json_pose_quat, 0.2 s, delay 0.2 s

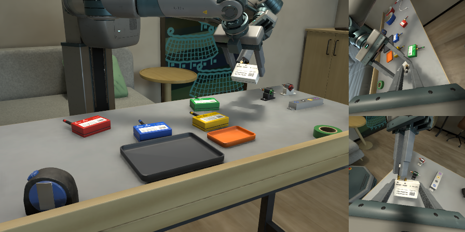R 761 -254 912, 7 65 -75, 99 -11 -1, 79. L 737 -217 940, -10 -75 -65, -69 52 -50, 22. Camera 992 -1201 1095, -43 84 -34, 89 46 0
{"right": {"position": [0.761, -0.254, 0.912], "rotation": [0.237, -0.700, -0.622, -0.259], "gripper": 0.079}, "left": {"position": [0.737, -0.217, 0.940], "rotation": [0.200, 0.321, -0.850, 0.368], "gripper": 0.022}}

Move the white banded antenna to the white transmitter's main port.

{"right": {"gripper": 0.065}, "left": {"position": [0.737, -0.217, 0.941], "rotation": [0.360, 0.707, -0.569, 0.216]}}
